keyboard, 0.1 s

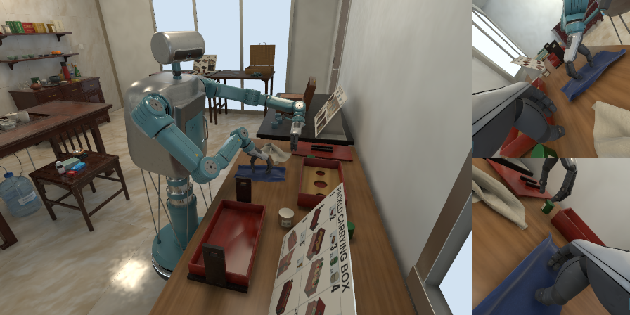R 107 640 1061, -1 100 0, 99 1 -16, 51, tips 15 14 124, 21 79 126, 4 79 126. L 292 569 1172, -4 99 -17, 22 17 96, 31, tips 15 -24 125, 21 -70 126, 4 -69 125. Base. Camera 664, -1 47 88, 100 3 0

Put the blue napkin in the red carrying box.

R> f4 x1
